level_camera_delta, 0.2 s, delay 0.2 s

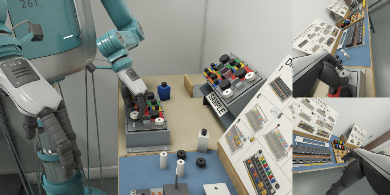R -148 240 302, 0 100 0, 77 0 -64, 96, tips 15 -12 123, 21 106 124, 4 106 125. L -38 399 665, 0 100 1, -76 -1 65, 12, tips 15 -28 124, 16 -65 125, 6 -45 62. Base. Camera 512, 0 46 89, 100 1 0

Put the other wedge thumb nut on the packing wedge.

R500500500 L497503499500498500488t501491498i501509498m500500500 B500500500
